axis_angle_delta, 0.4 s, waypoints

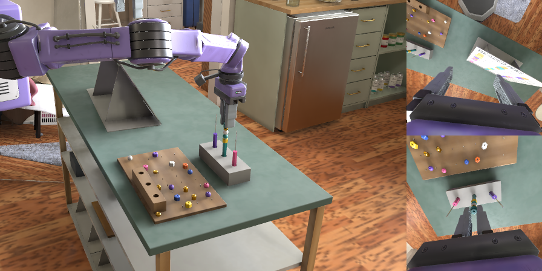R 635 -357 155, 0 0 -100, 23 97 0, 16. L 562 43 402, 0 0 -100, 0 100 0, 94. Base. Camera -214 -1242 721, 58 68 -45, 77 -64 4

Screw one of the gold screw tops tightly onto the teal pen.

right position: -0.1 0.0 0.9; rotation: -0.11 -0.08 0.99 0.3; gripper: 2.9
left position: 0.0 0.0 0.0; rotation: 0.52 0.85 -0.06 0.1
base: 0.0 0.0 0.0
